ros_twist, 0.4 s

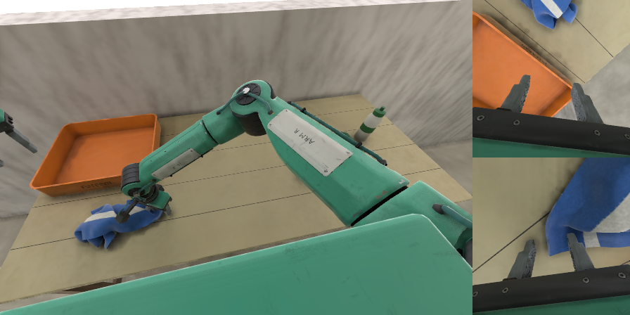R 433 201 23, -1 0 -100, 48 88 0, 46. L 527 479 300, 0 0 -100, -48 87 0, 60. Base. Head -12 52. Camera 129 -12 658, 60 -13 -79, -21 -98 0

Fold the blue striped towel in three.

right_twist: {linear: {x: 0.001, y: 0.000, z: -0.008}, angular: {x: 0.00, y: 0.00, z: 0.00}}
right_gripper: {position: 0.046}
left_twist: {linear: {x: 0.000, y: 0.000, z: 0.000}, angular: {x: 0.00, y: 0.00, z: 0.00}}
left_gripper: {position: 0.060}
cmd_vel: {linear: {x: 0.000, y: 0.000}, angular: {z: 0.000}}
head: {pan: 0.00, tilt: 0.00}
